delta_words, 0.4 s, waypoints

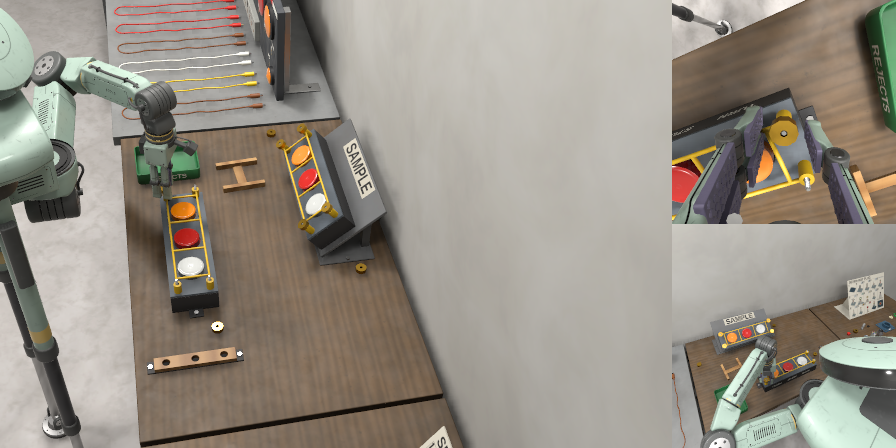R -331 1322 1472, 0 100 0, 15 0 99, 38. Base. Camera 1423, 4 70 72, 100 -6 0

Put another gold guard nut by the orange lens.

R right 4 up 21 away 5 tipaway 0 B500500500
